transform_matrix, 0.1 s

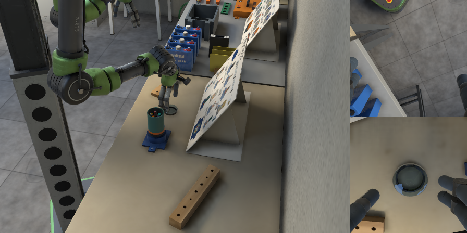R 349 -57 905, 0 0 -100, -65 -76 0, 78, tips 0 -48 145, 12 47 147, -12 47 147. L 272 421 1042, 0 0 -100, -51 86 0, 126, tips 0 75 145, 12 -74 147, -12 -74 147. Base. Camera 35 -1206 1802, 22 74 -64, 96 -28 0
right matrix: 0.760 -0.650 0.001 0.349 -0.650 -0.760 0.002 -0.057 -0.001 -0.002 -1.000 0.905; gripper: 0.078; thumb: 0.000 -0.048 0.145; index: 0.012 0.047 0.147; middle: -0.012 0.047 0.147
left matrix: -0.863 -0.506 -0.001 0.272 -0.506 0.863 0.000 0.421 0.001 0.000 -1.000 1.042; gripper: 0.126; thumb: 0.000 0.075 0.145; index: 0.012 -0.074 0.147; middle: -0.012 -0.074 0.147
base: 0.000 0.000 0.000

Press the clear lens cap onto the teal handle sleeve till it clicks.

right matrix: 0.760 -0.650 0.000 0.348 -0.650 -0.760 0.002 -0.058 -0.002 -0.002 -1.000 0.882; gripper: 0.068; thumb: 0.000 -0.043 0.145; index: 0.012 0.042 0.147; middle: -0.012 0.042 0.147
left matrix: -0.863 -0.506 -0.002 0.272 -0.506 0.863 0.000 0.420 0.001 0.001 -1.000 1.042
